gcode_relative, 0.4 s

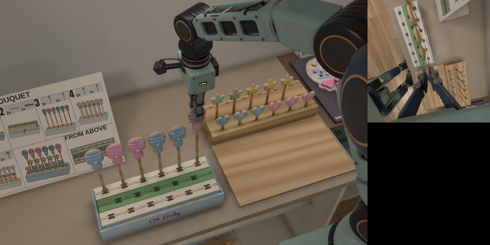R 461 222 300, 1 0 -100, 100 0 1, 8. Base. Camera -210 452 1095, 62 -18 -76, -32 -95 -3

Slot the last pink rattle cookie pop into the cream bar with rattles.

G91 G1 X-0.7 Y0.4 Z-4.0 A0.0 B0.0 C0.0 S6.8
